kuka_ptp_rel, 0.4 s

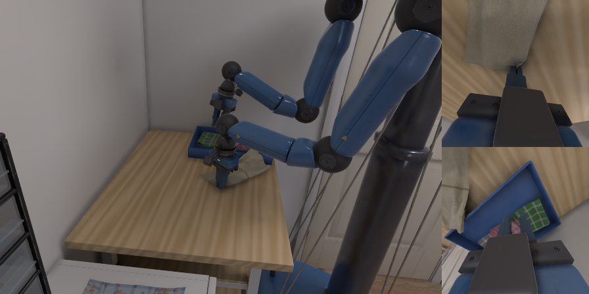R joints 12 2 116 0 -108 -71, 458 -293 137, 17 -3 -99, 85 -51 16, 22. L joints -33 10 85 1 -92 -104, 440 -25 21, 3 -4 -100, -68 73 -5, 2. Torso joints 788. Base. Camera 480 828 583, -3 -90 -44, -100 0 6

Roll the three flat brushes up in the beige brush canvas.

L: PTP_REL {A1 2.88, A2 0.32, A3 -0.42, A4 0.23, A5 0.06, A6 -1.03}
L: GRIP(3.0)
